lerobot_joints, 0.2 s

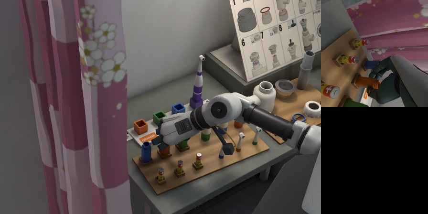R joints 5 19 85 -134 47 93, 513 -211 864, 52 -28 -81, 47 88 0, 17, tips 15 29 124, 24 61 125, 6 61 125, -10 41 63, -21 40 57. Torso joints 444. Base. Camera -25 711 1930, 39 -64 -66, -84 -55 4
{"j1.pos": 5.2, "j2.pos": 19.1, "j3.pos": 85.3, "j4.pos": -134.2, "j5.pos": 46.8, "j6.pos": 93.1, "grip.pos": 18, "thumb_x.pos": 15.3, "thumb_y.pos": 29.2, "thumb_z.pos": 123.8, "index_x.pos": 24.0, "index_y.pos": 61.5, "index_z.pos": 125.2, "middle_x.pos": 6.3, "middle_y.pos": 61.4, "middle_z.pos": 125.0, "ring_x.pos": -9.6, "ring_y.pos": 40.5, "ring_z.pos": 63.3, "little_x.pos": -20.9, "little_y.pos": 39.7, "little_z.pos": 57.4, "t1.pos": 443.9, "forward.pos": 0.0, "left.pos": 0.0, "turn_left.pos": 0.0}

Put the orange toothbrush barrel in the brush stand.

{"j1.pos": 5.4, "j2.pos": 19.6, "j3.pos": 86.7, "j4.pos": -134.7, "j5.pos": 48.0, "j6.pos": 94.6, "grip.pos": 2, "thumb_x.pos": 16.3, "thumb_y.pos": 45.4, "thumb_z.pos": 118.9, "index_x.pos": 22.3, "index_y.pos": 53.0, "index_z.pos": 122.9, "middle_x.pos": 5.8, "middle_y.pos": 52.8, "middle_z.pos": 122.0, "ring_x.pos": -9.7, "ring_y.pos": 40.6, "ring_z.pos": 61.3, "little_x.pos": -20.6, "little_y.pos": 39.3, "little_z.pos": 55.7, "t1.pos": 443.9, "forward.pos": -0.1, "left.pos": -0.1, "turn_left.pos": 0.0}
